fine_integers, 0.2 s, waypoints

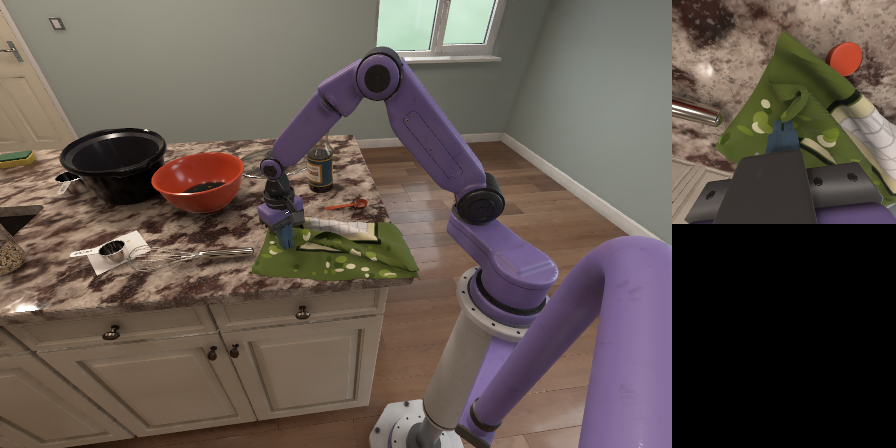R 478 106 16, 0 0 -100, -14 -99 0, 2. Camera 33 472 524, 48 -62 -62, -79 -61 0
47816,10583,1582,31331,-2201,9,198

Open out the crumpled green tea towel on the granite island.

47856,10615,2180,31330,-2197,10,171
